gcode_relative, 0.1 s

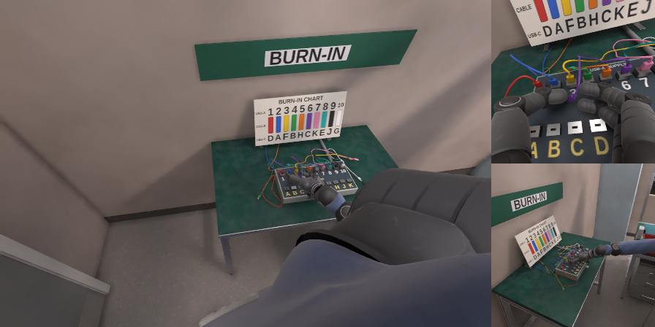R 496 -634 76, 76 -31 -58, -52 -82 -24, 18, tips 0 -21 158, 15 20 160, -15 19 160. Base. Head -35 50. Camera 113 -52 952, 53 -36 -77, -57 -82 0

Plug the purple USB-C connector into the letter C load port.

G91 G1 X0.4 Y0.0 Z-0.8
